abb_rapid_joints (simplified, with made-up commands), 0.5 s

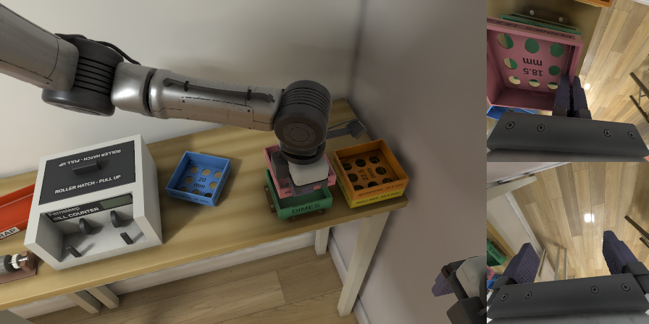R joints 45 3 -63 70 40 -92 55, 517 29 172, 0 0 -100, 0 -100 0, 94. L joints 7 36 -27 96 35 -86 28, 406 321 91, 0 0 -100, 5 -100 0, 2. Torso joints 618. Camera 294 -33 620, 3 64 -77, 98 -18 -11
T_ROB_R: MoveAbsJ [44.9,3.2,-63.4,70.4,40.5,-91.6,55.4], v10, fine, tool0;
T_ROB_R: g_MoveTo 94.0;
T_ROB_L: MoveAbsJ [7.3,36.1,-27.1,96.2,35.3,-86.3,28.2], v10, fine, tool0;
T_ROB_L: g_MoveTo 2.2;
Set_torso [617.8];

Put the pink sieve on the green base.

T_ROB_L: MoveAbsJ [6.8,35.3,-28.0,94.3,34.4,-84.1,27.1], v40, fine, tool0;
T_ROB_L: g_MoveTo 0.2;
